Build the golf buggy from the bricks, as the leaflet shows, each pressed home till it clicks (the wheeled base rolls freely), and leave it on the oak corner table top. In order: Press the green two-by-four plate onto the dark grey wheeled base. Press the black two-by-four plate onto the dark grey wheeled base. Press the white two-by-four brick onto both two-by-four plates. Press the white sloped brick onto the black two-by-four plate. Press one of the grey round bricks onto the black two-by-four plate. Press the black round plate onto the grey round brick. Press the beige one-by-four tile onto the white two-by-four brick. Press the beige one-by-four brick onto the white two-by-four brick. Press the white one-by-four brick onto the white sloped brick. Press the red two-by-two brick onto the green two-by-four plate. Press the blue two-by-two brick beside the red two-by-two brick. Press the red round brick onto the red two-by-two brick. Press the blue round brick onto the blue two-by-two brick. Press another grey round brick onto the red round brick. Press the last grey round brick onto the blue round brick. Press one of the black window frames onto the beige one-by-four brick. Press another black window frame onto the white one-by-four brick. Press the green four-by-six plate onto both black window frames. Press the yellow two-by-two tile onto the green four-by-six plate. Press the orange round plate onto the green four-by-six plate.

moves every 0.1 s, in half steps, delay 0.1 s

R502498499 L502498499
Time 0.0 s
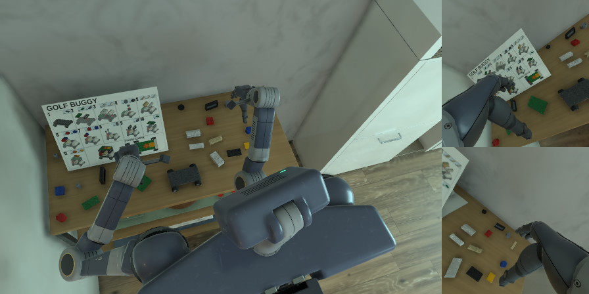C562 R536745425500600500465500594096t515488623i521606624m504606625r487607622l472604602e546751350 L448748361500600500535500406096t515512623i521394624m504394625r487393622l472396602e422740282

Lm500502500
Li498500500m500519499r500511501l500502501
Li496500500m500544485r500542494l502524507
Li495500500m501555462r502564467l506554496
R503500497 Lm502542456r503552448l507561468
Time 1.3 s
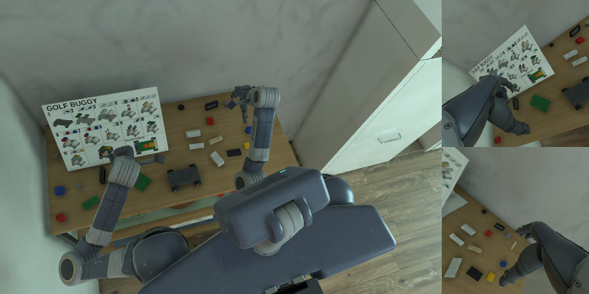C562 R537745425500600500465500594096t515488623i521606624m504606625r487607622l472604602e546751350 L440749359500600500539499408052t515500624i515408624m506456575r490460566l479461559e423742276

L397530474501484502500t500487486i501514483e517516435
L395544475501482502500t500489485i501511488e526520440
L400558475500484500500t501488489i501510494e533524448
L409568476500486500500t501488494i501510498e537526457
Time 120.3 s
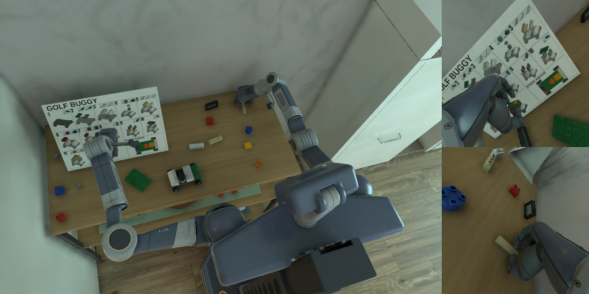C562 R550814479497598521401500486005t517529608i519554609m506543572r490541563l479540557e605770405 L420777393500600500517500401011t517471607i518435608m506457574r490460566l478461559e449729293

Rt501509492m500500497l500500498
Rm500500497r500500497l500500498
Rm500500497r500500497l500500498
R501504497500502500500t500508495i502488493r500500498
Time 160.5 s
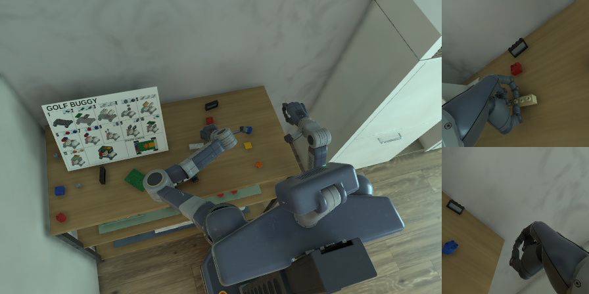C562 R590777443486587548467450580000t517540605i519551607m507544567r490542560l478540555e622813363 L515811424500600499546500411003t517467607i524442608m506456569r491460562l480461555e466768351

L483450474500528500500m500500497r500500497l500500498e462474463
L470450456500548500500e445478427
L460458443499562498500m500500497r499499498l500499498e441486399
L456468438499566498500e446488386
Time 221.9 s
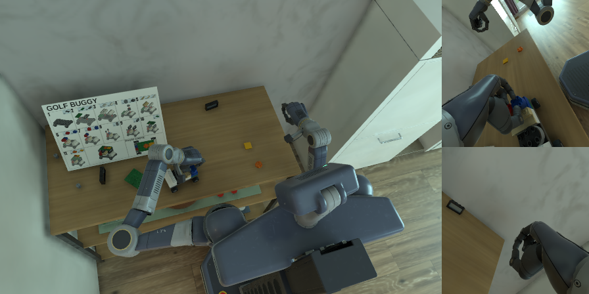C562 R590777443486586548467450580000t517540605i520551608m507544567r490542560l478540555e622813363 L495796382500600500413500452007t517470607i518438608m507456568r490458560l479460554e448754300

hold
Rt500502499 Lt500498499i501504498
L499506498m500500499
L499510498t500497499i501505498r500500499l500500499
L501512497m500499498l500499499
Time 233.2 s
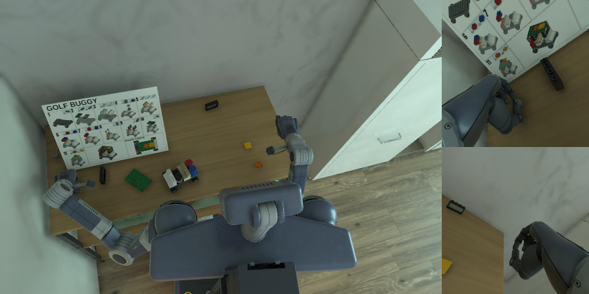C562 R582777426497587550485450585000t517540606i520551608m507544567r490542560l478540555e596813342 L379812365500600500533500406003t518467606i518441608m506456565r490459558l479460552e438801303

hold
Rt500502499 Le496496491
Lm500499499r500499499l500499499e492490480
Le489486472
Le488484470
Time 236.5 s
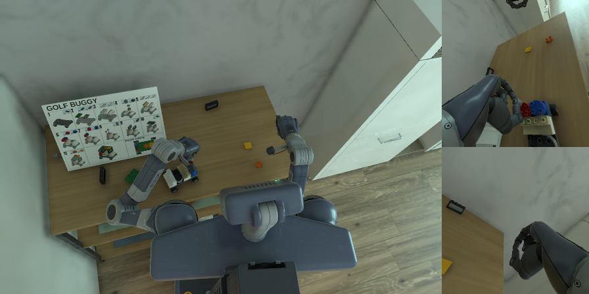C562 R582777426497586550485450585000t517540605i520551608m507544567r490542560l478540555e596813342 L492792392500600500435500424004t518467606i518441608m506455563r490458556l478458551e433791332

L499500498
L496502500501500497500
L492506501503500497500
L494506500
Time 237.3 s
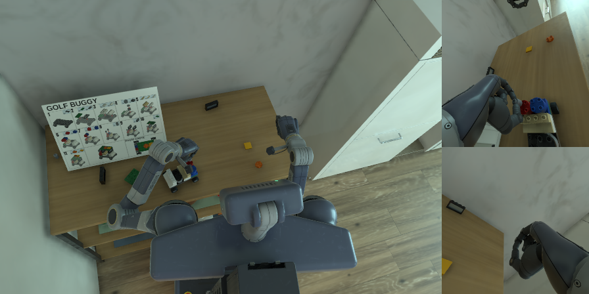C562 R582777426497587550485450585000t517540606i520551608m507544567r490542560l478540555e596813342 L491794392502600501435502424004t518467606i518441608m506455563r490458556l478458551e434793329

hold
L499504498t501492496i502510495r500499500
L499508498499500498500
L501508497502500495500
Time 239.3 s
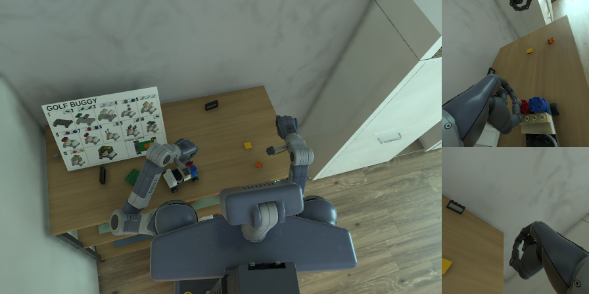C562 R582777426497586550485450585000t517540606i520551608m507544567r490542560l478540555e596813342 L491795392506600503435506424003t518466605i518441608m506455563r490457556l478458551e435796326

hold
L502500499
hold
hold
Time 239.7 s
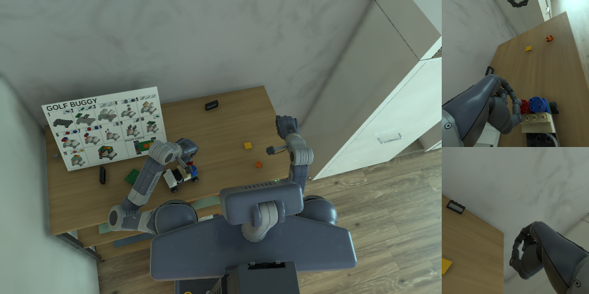C562 R582777426497587550485450585000t517540606i520551608m507544567r490542560l478540555e596813342 L491795392503600501435502424003t518466606i518441608m506455563r490457556l478458551e434794328

Lt501494497i501508496
Lt500498499i500503499
L501498497t500501500i500499500
Lt500503500i500498500
Lt500504502i500497500
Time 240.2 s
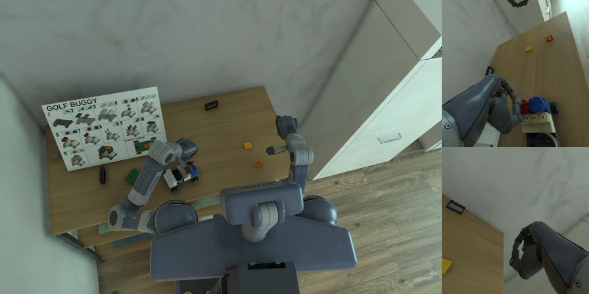C562 R582777426497586550485450585000t517540606i520551608m507544567r490542560l478540555e596813342 L491794392502600501435502424005t518467606i518440608m506455563r490457556l478458551e434794328

Lt500505501i500496500
Rt501502500 Lt500507501i499492500m500501505r500501502l500502503
Lt500504500m500502507r500502506l500501503
Lt499502499i499496499m500502507r500501504l501502506
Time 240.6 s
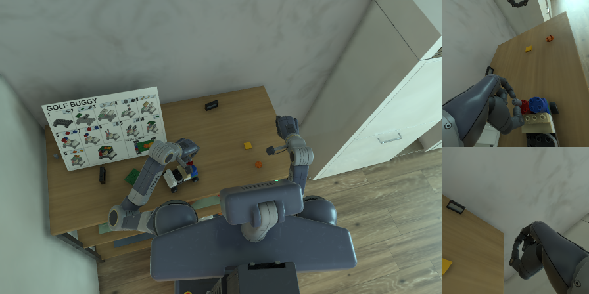C562 R582777426497587550485450585000t517540606i520551608m507544567r490542560l478540555e596813342 L491794392502600501435502424014t518474607i518433608m506455565r490458557l478459552e434794328

Rt500502499 Lm500500506r500501503l501501503
Lm500500505r500500502l500500502
Ll500500502
L499498498r500500502
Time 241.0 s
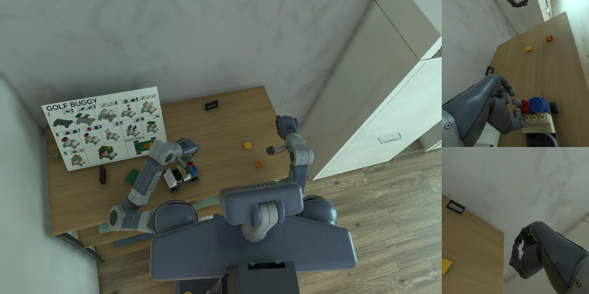C562 R582777426497587550485450585000t517540606i520551608m507544567r490542560l478540555e596813342 L491794392502600501435502424016t517474606i517431607m506456573r490459562l478460556e434794328

L499496498r500500502
Lr500500502l500500501
L502494499r500500502l500500501
L502492499
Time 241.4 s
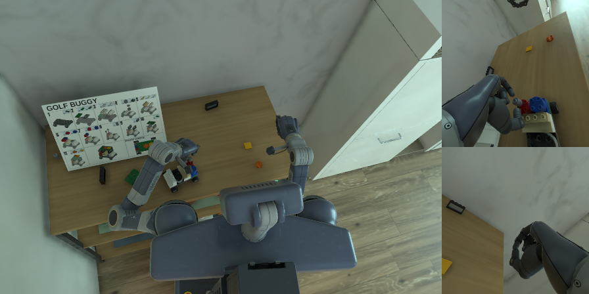C562 R582777426497587550485450585000t517540606i520551608m507544567r490542560l478540555e596813342 L490794392502600501435502424016t517474606i517431607m506457574r490459564l478460558e434794328

L501486497r500501501
L499478496l501501501
L483476494501496502500e483482500
Rt500501499 L461478489501492502500
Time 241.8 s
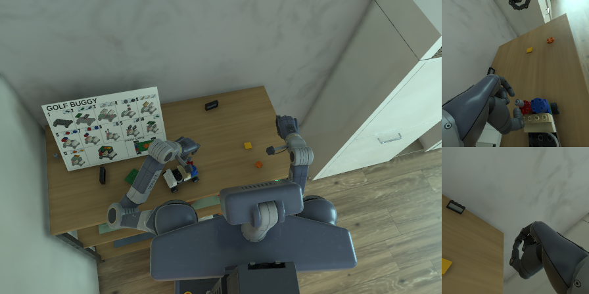C562 R582777426497587550485450585000t517540606i520551608m507544567r490542560l478540555e596813342 L490790392502600501435502424016t517474606i517431607m506457574r490460566l479461559e432791330

L433482483501486504500
L410486480501480504500
L396490476501478504500
L391492474501478504500e490502435
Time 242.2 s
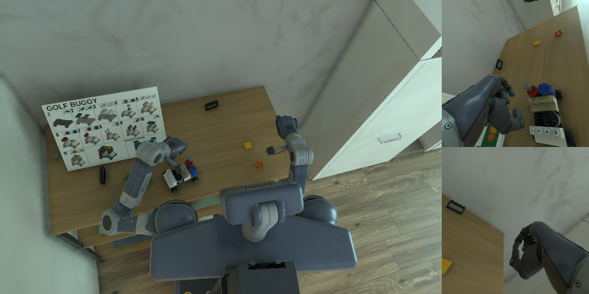C562 R582777426497587550485450585000t517540606i520551608m507544567r490542560l478540555e596813342 L473787388500600503445502416016t517474606i517431607m506457574r490460566l479461560e429792319

L389494475502478506500e493500438
L389496475502478506500e498500447
L389498475500478506500e499498453
L389498475500478506500e498496458
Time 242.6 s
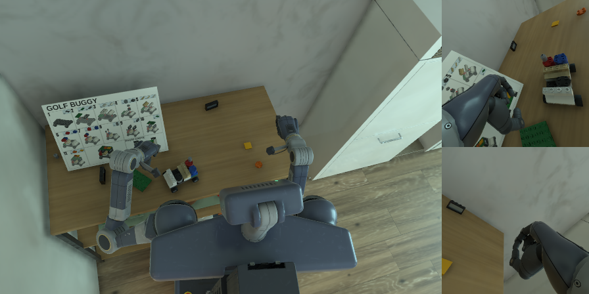C562 R582777426497586550485450585000t517540606i520551608m507544567r490542560l478540555e596813342 L451786384497600504458502409016t517474606i517431607m506457574r490460566l479461560e429792309

L391500474500478506500e499496464
L391502474500478506500e498494468
L389504475500478506500e495492472
L389506475500478506500e495490476
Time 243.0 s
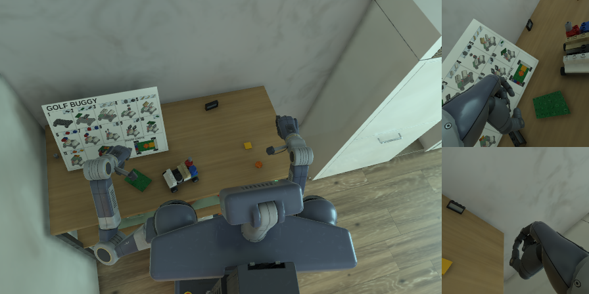C562 R582777426497587550485450585000t517540606i520551608m507544567r490542560l478540555e596813342 L423786377492600503477501403016t517474606i517431607m506457574r490460566l479461560e428790299

L389508475500478504500e495488481
L392508476500478506500e492486486
L392512476500478506500e491488488
L392514476500478506500e491486493
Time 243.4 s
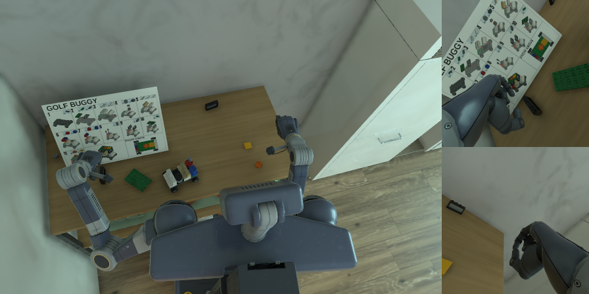C562 R582777426497587550485450585000t517540606i520551608m507544567r490542560l478540555e596813342 L397789372488599501493500400016t517474606i517431607m506457574r490460566l479461560e427787296

L396522476500478506500e493488494
L401530479500478506500e499500509
L412538490500478506500e501508525
L425542506500480504500
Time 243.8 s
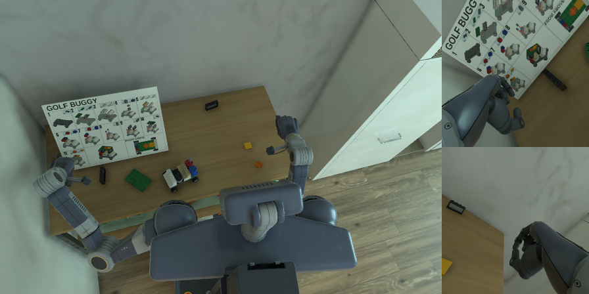C562 R582777426497586550485450585000t517540606i520551608m507544567r490542560l478540555e596813341 L376794367485599499508500400016t517474606i517431607m506457574r490460566l479461560e426786296

L435536526500480504500
L444528544499478503500
L459520559501478497500
L470514566504482494500
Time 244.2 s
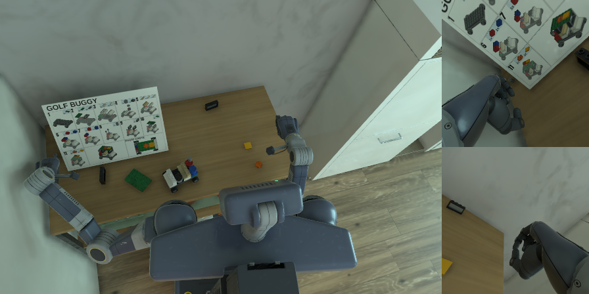C562 R582777426497586550485450585000t517540606i520551608m507544567r490542560l478540555e596813341 L360802372484599496524500403016t517474606i517431607m506457574r490460566l479461560e424785303

L479510562505488491500
L485506553505494491500
L489506547502502495500
L488506541500506500500
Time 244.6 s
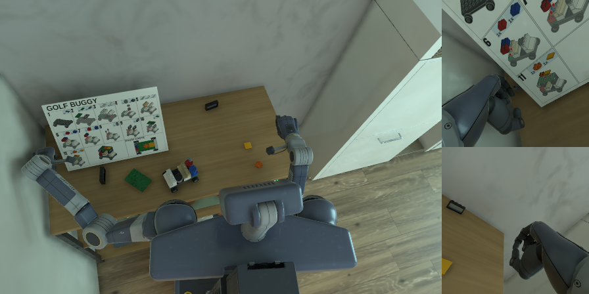C562 R582777426497586550485450585000t517540606i520551608m507544567r490542560l478540555e596813341 L354806386492600497533500406016t517474606i517431607m506457574r490460566l479461560e419777316

L491504536500508504500
L490502530500510506500
L490502523499510509500
L490500517499508509500
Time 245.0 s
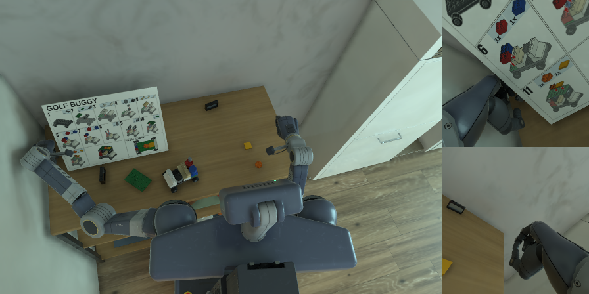C562 R582777426497587550485450585000t517540606i520551608m507544567r490542560l478540555e596813341 L351807394489599497527500404016t517474606i517431607m506457574r490460566l479461560e418773322

L494500513499508509500
L495500509498506507500
hold
hold
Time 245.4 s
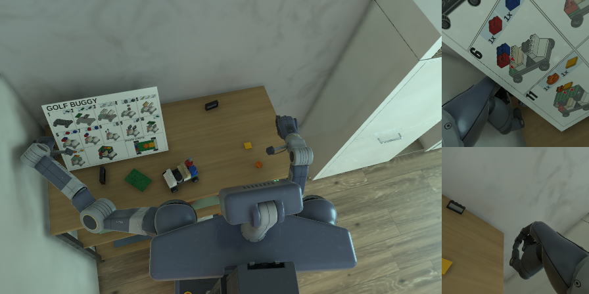C562 R582777426497587550485450585000t517540606i520551608m507544567r490542560l478540555e596813341 L349808397484599496522500402016t517474606i517431607m506457574r490460566l479461560e418772325

hold
Rt501502500
Ri500497499
Rt501503499 L504496499
Rt501502499i500498499
Rt500502499i500498498
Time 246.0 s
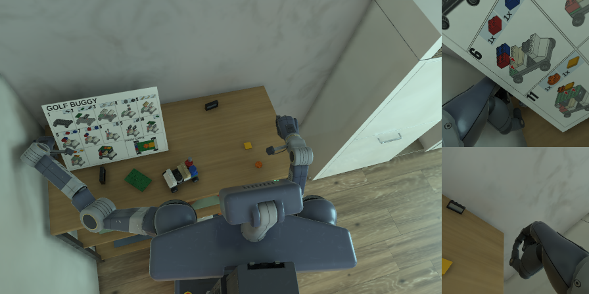C562 R582777426497587550485450585000t517540606i520551608m507544567r490542560l478540555e596813341 L349808397484599496522500402016t517474606i517431607m506457574r490460566l479461560e418772324

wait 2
L504512499t501495500i501504500
Ri501498499 L504526499
L502526499i501504500
Rt501501499 L502516499i500504500
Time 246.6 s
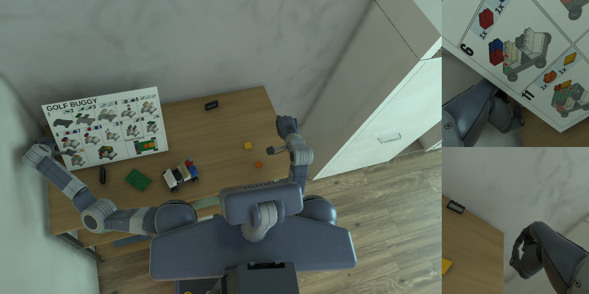C562 R582777426497587550485450585000t517540606i520551608m507544567r490542560l478540555e596813341 L349811397484599496522500402010t517471606i518434607m506457574r490460566l479461560e419774325

Ri500499499 L504508499i500504501
Lt500499500i500504500
Lt500498500i500505500
Lt500497500i501505500
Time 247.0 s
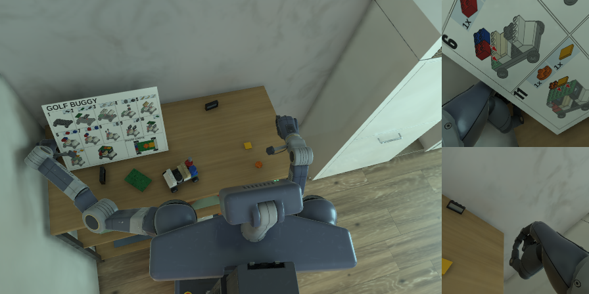C562 R582777426497587550485450585000t518540606i520551608m507544567r490542560l478540555e596813341 L350813397484599496522500402006t518469606i518439608m506457574r490460566l479461560e419775325

Li500502500
Ri500498499 Lt500499499i500502499
L501496497t501496498i501504497m500500497r500500498l500500498
L501492497t501494497i501506496r500500497l501500497
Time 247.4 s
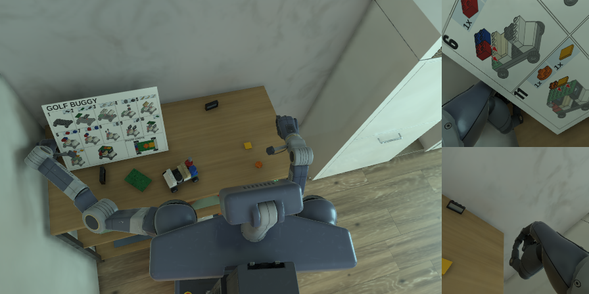C562 R582777426497587550485450585000t518540606i520551608m507544567r490542560l478540555e596813341 L350813397484599496522500402004t517468606i518440608m506457574r490460566l479461560e419774325

L502486499m500500497
L502480499t500493498i501507497m500500497r500500497l501499497
L503476497m500500497r500500497
L504478494501498497500m500500497l500500498
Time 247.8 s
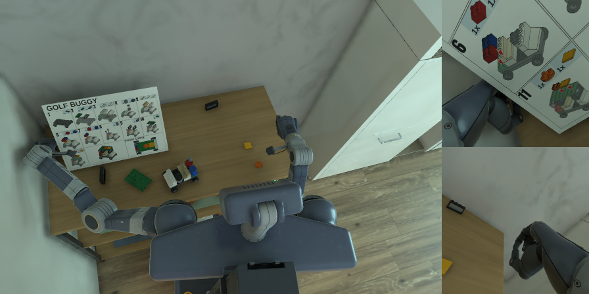C562 R582777426497587550485450585000t517540606i520551608m507544567r490542560l478540555e596813341 L349810397484599496522500402003t518467606i518441608m507456570r490460562l479461556e419773324

L507482491502496495500t501494497m500500497r500500497l500500498e494494490
L511486485502494493500
L513490480502492493500m500500497r500499497l500499498
L515494477502490493500
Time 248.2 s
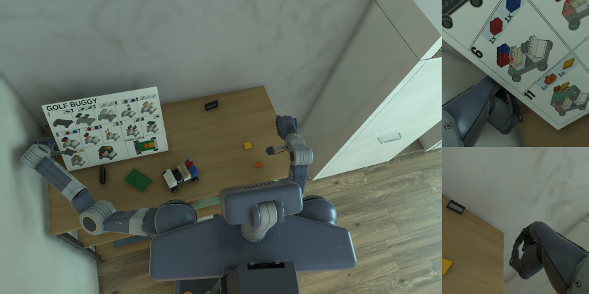C562 R582777426497587550485450585000t517540606i520551608m507544567r490542560l478540555e596813342 L351807395488599497525500403003t518467606i518441608m507456566r490460559l479460553e418774321

L514494471502490493500
L515490466502492495500m500499498r499499499l500499499
L514490460502492499500
L518490454498496505500
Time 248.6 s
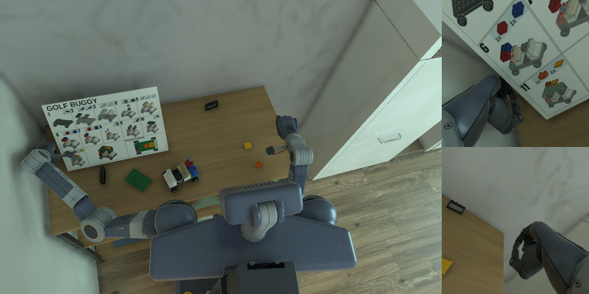C562 R582777426497587550485450585000t517540606i520551608m507544567r490542560l478540555e596813342 L354806388492600498532500405003t518467606i518441608m507456564r490459557l479459552e420779315

L521488451497502508500r500499499l500499499
L527486442495510510500
L530482441495514510500
L530472462498514505500
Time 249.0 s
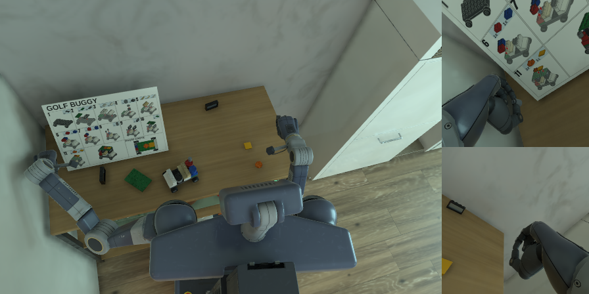C562 R582777426497587550485450585000t517540606i520551608m507544567r490542560l478540555e596813342 L359803376485599496529500404003t518467606i518441608m507455563r490458556l478458551e424785305

L536460488500514500500e498494484
L563456503500522500500e499496486
L590458505500534500500
L609466504499540498500
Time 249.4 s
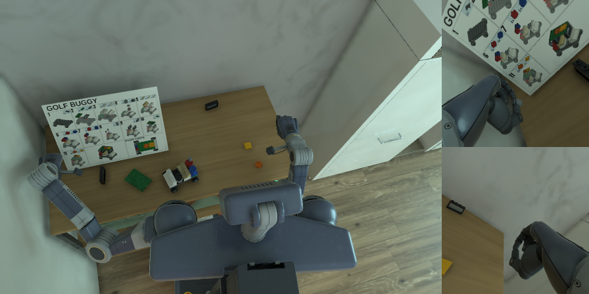C562 R582777426497587550485450585000t517540606i520551608m507544567r490542560l478540555e596813342 L370795374482598498514500401003t518467606i518441608m507455563r490458556l478458551e424786301

L615474504499542498500
L620480504499540498500e513516495
L621482506499540498500e512514497
L621486506499540498500e510514505
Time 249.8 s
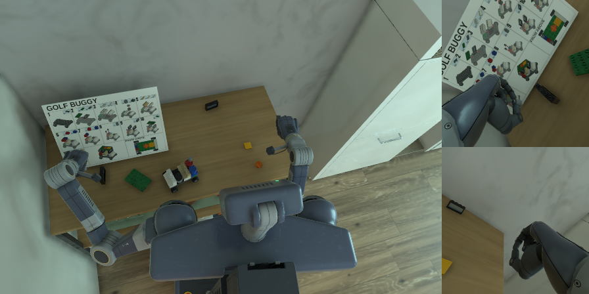C562 R582777426497587550485450585000t517540606i520551608m507544567r490542560l478540555e596813342 L392790375482598502487500401003t518467606i518441608m507455563r490458556l478458551e427789300

L623488505499540498500e510516509
L623490505499540498500e510514513
L621492506499540496500e509512518
L621494506499538496500e506510521
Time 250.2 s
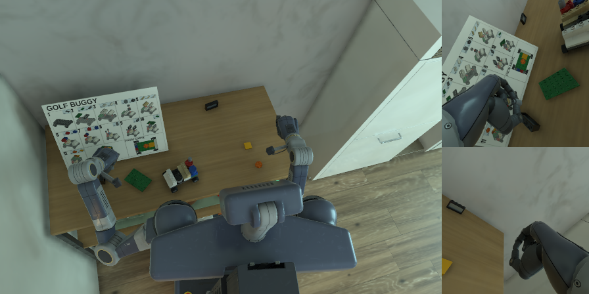C562 R582777426497587550485450585000t517540606i520551608m507544567r490542560l478540555e596813342 L422788377484598508454499411003t518467606i518441608m507455563r490458556l478458551e430793303

L623496505499538498500e495496510
L623496507501540497500e489490511
L621496506501540497500e482480516
L621500506499540498500e483482528
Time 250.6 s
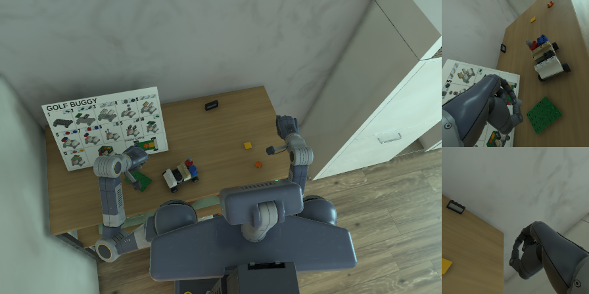C562 R582777426497587550485450585000t517540606i520551608m507544567r490542560l478540555e596813342 L449787379487599512430500428003t518467606i518441608m507455563r490458556l478458551e428791306

L621502506499540498500e490490547
L621502506501540497500e498494561
L621504506501540497500e502494570
L614508505499540498500
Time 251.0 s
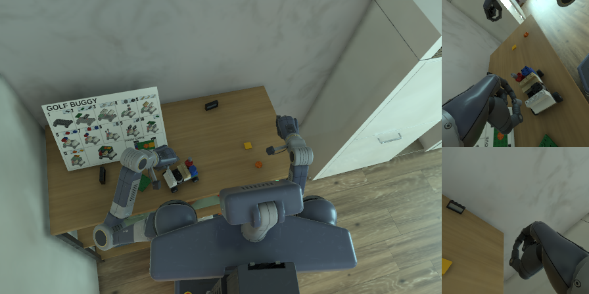C562 R582777426497587550485450585000t517540606i520551608m507544567r490542560l478540555e596813342 L472787380491599514414499450003t518467606i518441608m507455563r490458556l478458551e426789314

L601512505500538500500
L577516504502528499500
L550516502501518497500
L525510499
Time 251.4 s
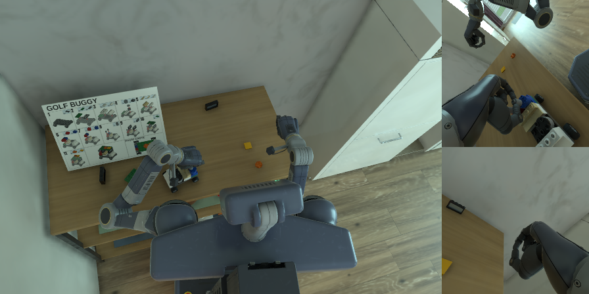C562 R582777426497587550485450585000t517540606i520551608m507544567r490542560l478540555e596813342 L494790382495599516403499475003t518467606i518441608m507455563r490458556l478458551e429788329

hold
hold
L499498498
hold
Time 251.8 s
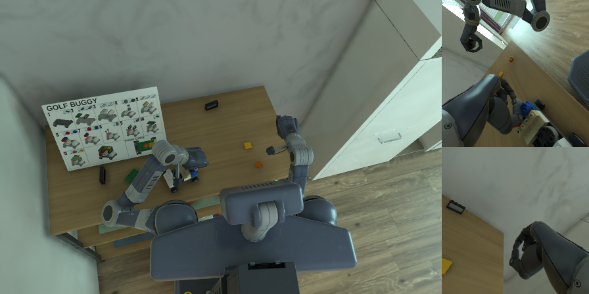C562 R582777426497586550485450585000t517540606i520551608m507544567r490542560l478540555e596813342 L498792382497599516402500478003t518467606i518441608m507455563r490458556l478458551e430789331

hold
hold
L498500501
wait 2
L501498497
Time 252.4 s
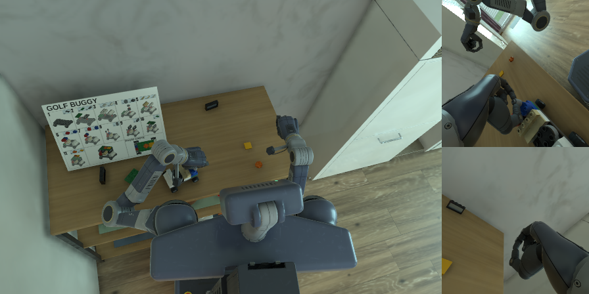C562 R582777426497587550485450585000t517540606i520551608m507544567r490542560l478540555e596813342 L497792382497599516402500478003t518467606i518441608m507455563r490458556l478458551e430789330

hold
L501500497502502499500
L499502496503502497500
L499504496503500497500
L500504496
L501504497
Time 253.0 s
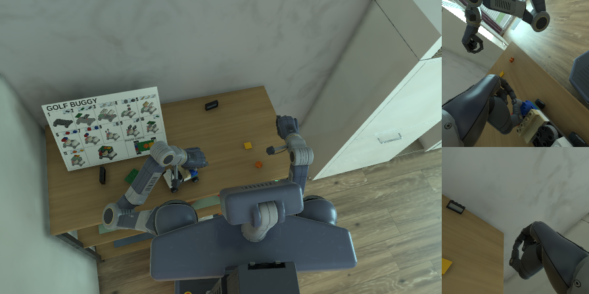C562 R582777426497587550485450585000t517540606i520551608m507544567r490542560l478540555e596813342 L497792382499598518402502479003t518467606i518441608m507455563r490458556l478458551e431791328

L499504498
L500504500
hold
hold
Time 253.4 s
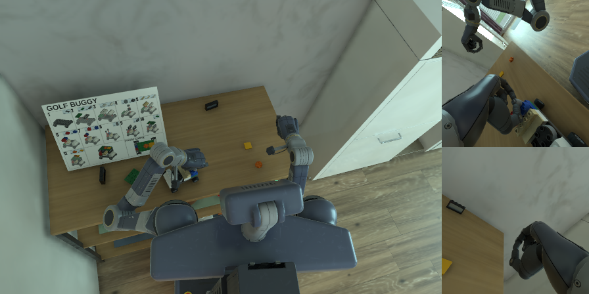C562 R582777426497586550485450585000t517540606i520551608m507544567r490542560l478540555e596813342 L497793382499598518402502479003t518467606i518441608m507455563r490458556l478458551e431791327

hold
hold
hold
L501498497
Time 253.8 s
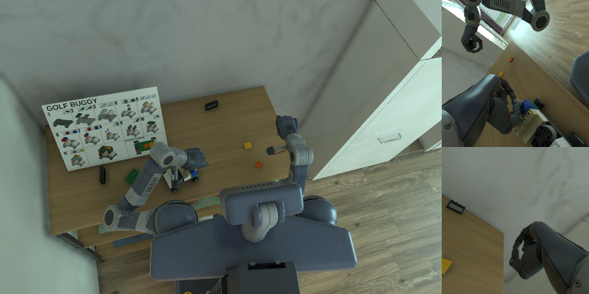C562 R582777426497587550485450585000t517540606i520551608m507544567r490542560l478540555e596813342 L497793382499598518402502479003t518467606i518441608m507455563r490458556l478458551e431791327

L501494497
L502494499
hold
Ri500499499 L502500499
